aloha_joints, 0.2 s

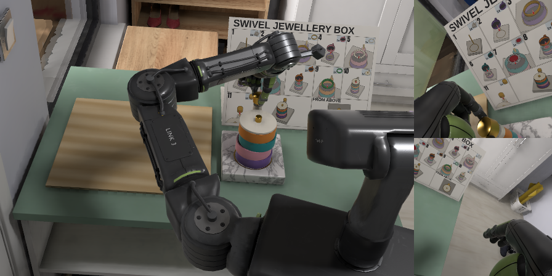R joints 125 45 -77 120 -86 100 -105, 381 -142 321, 0 0 -100, 100 0 0, 96, tips 15 -12 123, 21 106 124, 4 106 125, -13 107 122, -28 104 102. L joints 102 42 -89 93 62 -95 83, 574 254 184, 1 0 -100, -81 -59 -1, 12, tips 15 -29 124, 15 -66 125, 7 -45 63, -10 -42 56, -22 -42 51. Torso joints 320. Base. Camera -504 105 951, 74 19 -65, 30 -95 7
[1.787, 0.741, -1.551, 1.628, 1.084, -1.664, 1.454, 0.12, 0.015, -0.029, 0.124, 0.015, -0.066, 0.125, 0.007, -0.045, 0.063, -0.010, -0.042, 0.056, -0.022, -0.042, 0.051, 2.178, 0.788, -1.350, 2.093, -1.498, 1.752, -1.833, 1.00, 0.015, -0.012, 0.123, 0.021, 0.106, 0.124, 0.004, 0.106, 0.125, -0.013, 0.107, 0.122, -0.028, 0.104, 0.102, 0.320, 0.000, 0.000, 0.000]

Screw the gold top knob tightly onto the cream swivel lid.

[1.777, 0.745, -1.554, 1.632, 1.076, -1.658, 1.459, 0.00, 0.016, -0.039, 0.121, 0.017, -0.056, 0.122, 0.007, -0.045, 0.063, -0.011, -0.042, 0.057, -0.021, -0.042, 0.051, 2.178, 0.788, -1.351, 2.093, -1.498, 1.752, -1.833, 1.00, 0.015, -0.012, 0.123, 0.021, 0.106, 0.124, 0.004, 0.106, 0.125, -0.013, 0.107, 0.122, -0.028, 0.104, 0.102, 0.320, 0.000, 0.000, 0.000]
